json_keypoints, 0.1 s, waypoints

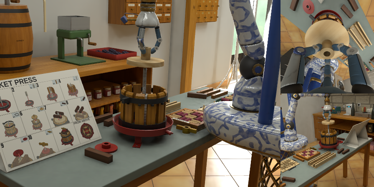R 390 290 357, 0 0 -100, 20 -98 0, 29, tips 0 -23 146, 18 12 146, -19 12 146. Base. Camera -482 1504 572, 57 -78 -25, -80 -60 4
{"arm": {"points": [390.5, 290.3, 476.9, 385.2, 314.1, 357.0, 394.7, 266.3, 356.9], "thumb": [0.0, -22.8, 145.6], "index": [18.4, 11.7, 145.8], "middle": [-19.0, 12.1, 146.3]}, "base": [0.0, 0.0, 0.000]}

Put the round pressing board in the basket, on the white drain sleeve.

{"arm": {"points": [391.5, 288.1, 462.7, 388.2, 304.6, 342.7, 394.4, 271.3, 342.7], "thumb": [0.0, 7.7, 127.0], "index": [-17.8, -11.9, 115.8], "middle": [19.6, -11.3, 114.4]}, "base": [0.0, -0.2, 0.000]}
